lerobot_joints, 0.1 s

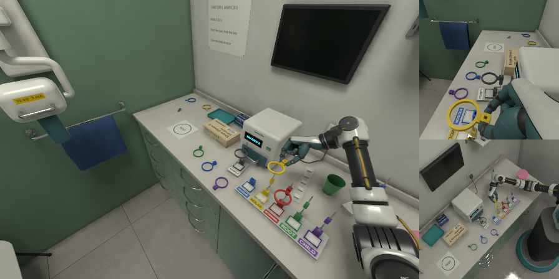R joints 36 37 83 81 -98 -6, 511 -308 197, -29 50 -81, 87 50 1, 4, tips 16 33 124, 16 59 125, 7 45 64, -10 43 56, -22 41 51. Torso joints 456. Base. Camera 77 -8 669, 77 -2 -64, -3 -100 0
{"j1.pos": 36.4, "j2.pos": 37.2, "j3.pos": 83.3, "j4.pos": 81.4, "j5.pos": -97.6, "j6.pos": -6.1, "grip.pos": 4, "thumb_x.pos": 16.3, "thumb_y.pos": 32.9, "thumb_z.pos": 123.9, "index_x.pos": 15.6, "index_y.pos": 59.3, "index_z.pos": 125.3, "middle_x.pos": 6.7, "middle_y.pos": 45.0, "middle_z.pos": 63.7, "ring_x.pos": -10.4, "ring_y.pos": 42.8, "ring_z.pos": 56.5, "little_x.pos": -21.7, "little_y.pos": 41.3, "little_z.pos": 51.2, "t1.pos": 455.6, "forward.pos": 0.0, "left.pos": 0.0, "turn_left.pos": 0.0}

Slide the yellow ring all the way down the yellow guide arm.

{"j1.pos": 36.0, "j2.pos": 34.1, "j3.pos": 83.9, "j4.pos": 81.7, "j5.pos": -100.8, "j6.pos": -9.6, "grip.pos": 0, "thumb_x.pos": 16.3, "thumb_y.pos": 35.9, "thumb_z.pos": 122.9, "index_x.pos": 15.6, "index_y.pos": 55.3, "index_z.pos": 123.3, "middle_x.pos": 6.7, "middle_y.pos": 45.0, "middle_z.pos": 63.7, "ring_x.pos": -10.7, "ring_y.pos": 43.0, "ring_z.pos": 56.1, "little_x.pos": -21.4, "little_y.pos": 41.3, "little_z.pos": 50.9, "t1.pos": 455.6, "forward.pos": 0.0, "left.pos": 0.0, "turn_left.pos": 0.0}
